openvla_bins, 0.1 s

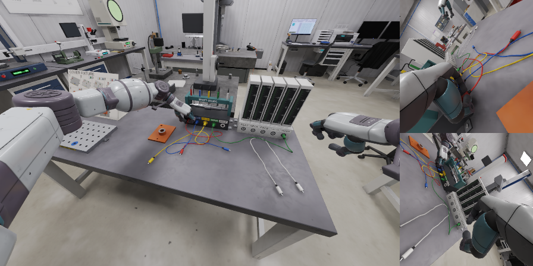R 425 32 449, 30 46 84, -39 -74 55, 9, tips 24 37 133, 26 79 135, 8 54 93. L -74 -73 859, 23 58 78, -91 -15 38, 2, tips 30 -43 133, 28 -74 135, 9 -57 79. Base. Camera 536, 0 -76 -65

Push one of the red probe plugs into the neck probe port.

127 135 130 130 145 149 20 128 128 128 128 128 128 128 128 128 126 123 117 130 127 127 25 126 129 128 127 127 128 128 129 132 128 128 128
